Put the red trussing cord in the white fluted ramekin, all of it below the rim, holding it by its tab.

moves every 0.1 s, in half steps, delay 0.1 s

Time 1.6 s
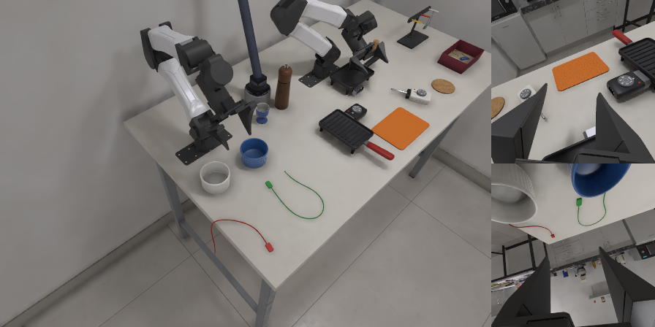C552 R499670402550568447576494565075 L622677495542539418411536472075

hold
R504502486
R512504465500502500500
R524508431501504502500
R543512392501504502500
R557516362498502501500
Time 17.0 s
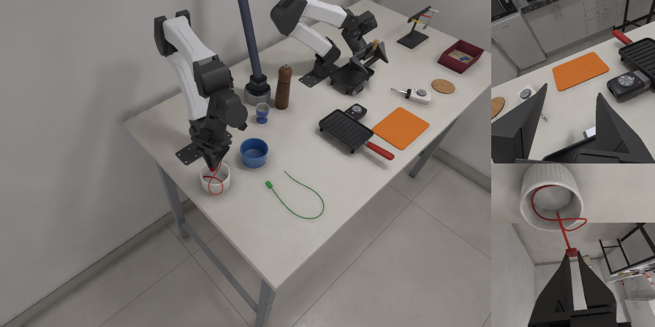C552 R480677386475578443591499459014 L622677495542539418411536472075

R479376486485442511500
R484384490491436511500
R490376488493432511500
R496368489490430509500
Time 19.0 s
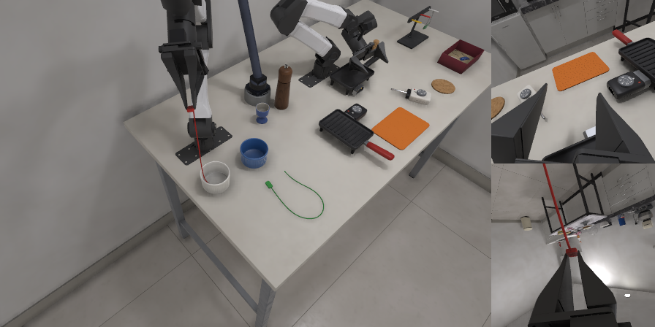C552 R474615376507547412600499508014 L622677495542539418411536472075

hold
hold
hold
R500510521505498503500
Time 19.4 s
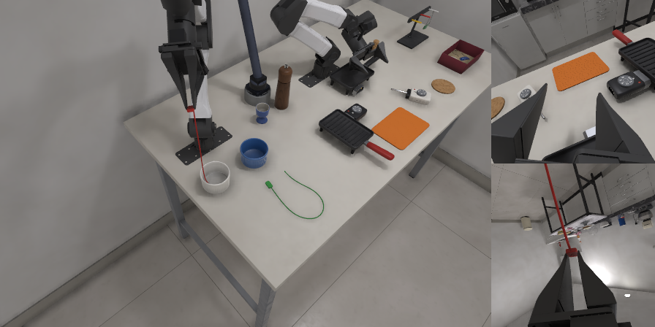C552 R474615376507547412600499508014 L622677495542539418411536472075

R500522540507496502500
R500542567513494502500
R502560594518490505500
R512574612523480505500
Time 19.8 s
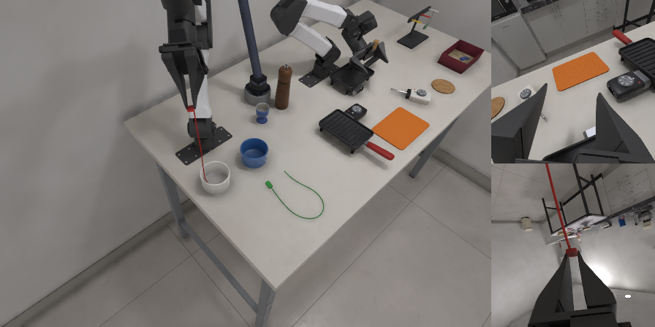C552 R474616379507547412600499508014 L622677495542539418411536472075

R524578614525470507500
R541580596527456506500
R557576574525448507500
R570574541526444509500
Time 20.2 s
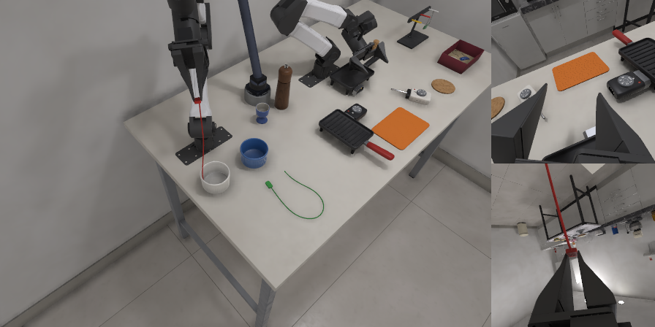C552 R477624393516553417598500519014 L622677495542539418411536472075

R580572508524446509500
R577566471519462509500
R568562436515484508500
R561558401508506506500
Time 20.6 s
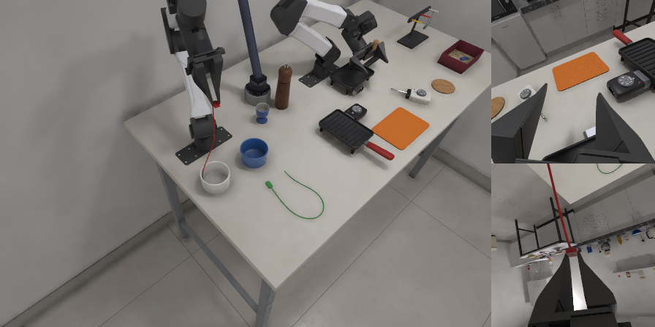C552 R488634397536564431589500546014 L622677495542539418411536472075

R554552380503522501500
R544550373498534501500
R531546373495544497500
R511544377493552498500
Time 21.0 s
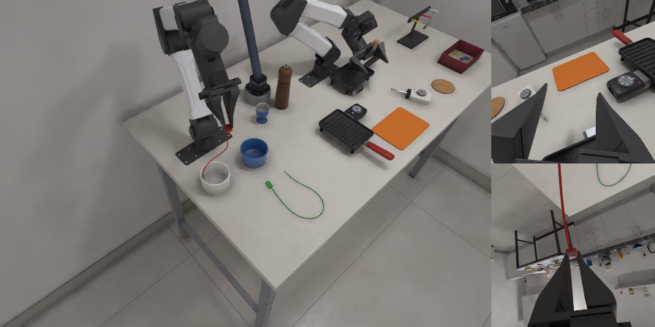C552 R495643384530570435591500542014 L622677495542539418411536472075

R492546383495558497500
R464542394495562497500
R436536403495566497500
R409536418495568497500
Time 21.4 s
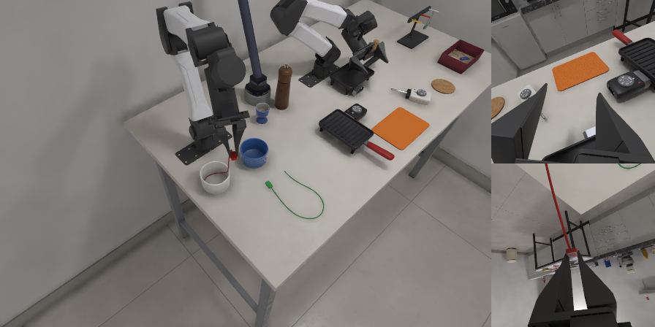C552 R494651369514571431598501521014 L622677495542539418411536472075

R395538439496566499500
R387544473497562499500
R386546505499558498500
R394548538499554498500
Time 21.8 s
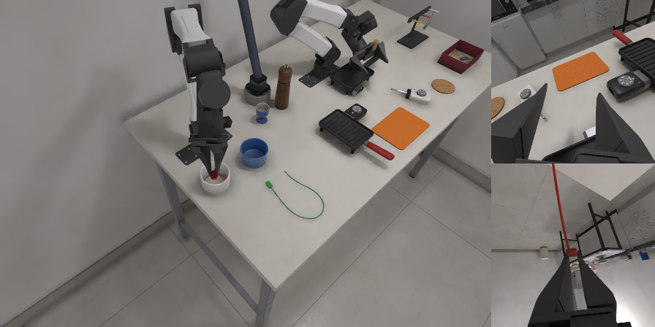C552 R480656362493571430600501491014 L622677495542539418411536472075

R405542566499550498500
R431540587499546498500
R460546599501544497500
R493564603510540497500
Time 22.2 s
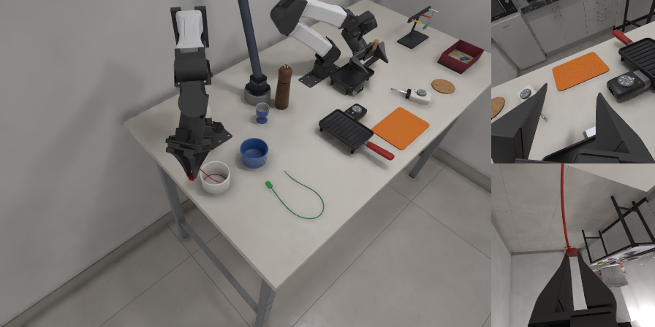C552 R469662368480572433596500472014 L622677495542539418411536472075

R517582601515536495500
R542596587520528496500
R551600570520524496500
R546588553516518497500
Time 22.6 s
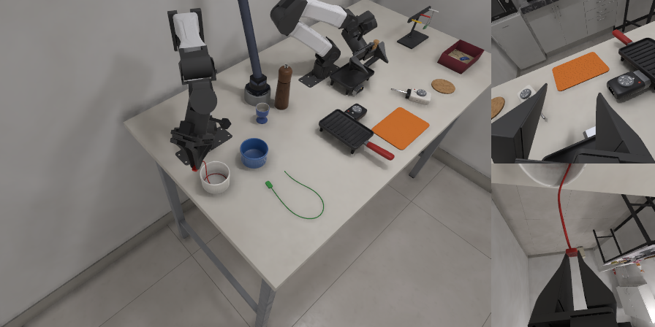C552 R473672382476576439592498462014 L622677495542539418411536472075

R537570538512514498500
R521546525
R507528515
hold
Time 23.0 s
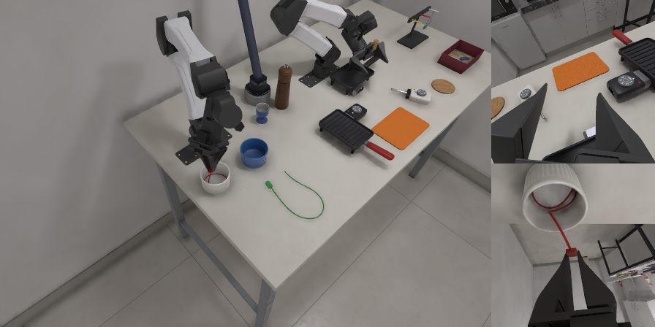C552 R480682387477580445591499460014 L622677495542539418411536472075

hold
R493522517509506501500
R496534527516504497500
R498554534525504494500
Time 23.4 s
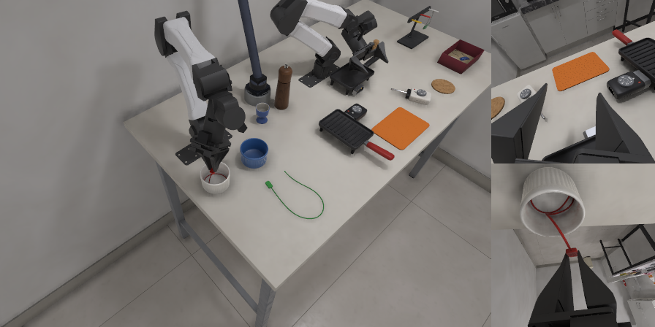C552 R480682387476580445590498457014 L622677495542539418411536472075

R502574539532502490500
R503586535532502490500
R507590527526500490500
R511586513
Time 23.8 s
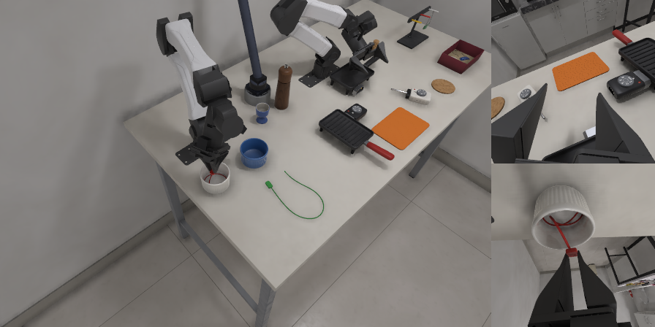C552 R479691392476586456589502455014 L622677495542539418411536472075

R513578502
R513562494
R512548490
hold
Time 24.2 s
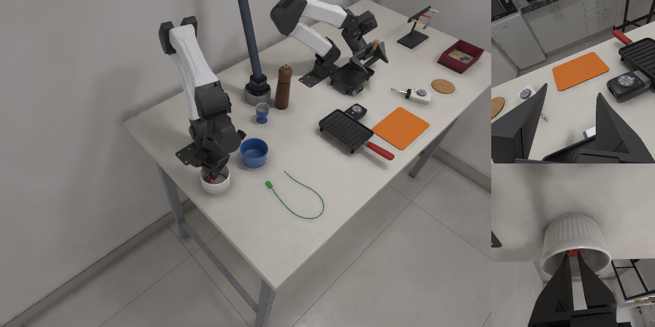C552 R479702394477589461589503455014 L622677495542539418411536472075

hold
hold
hold
hold
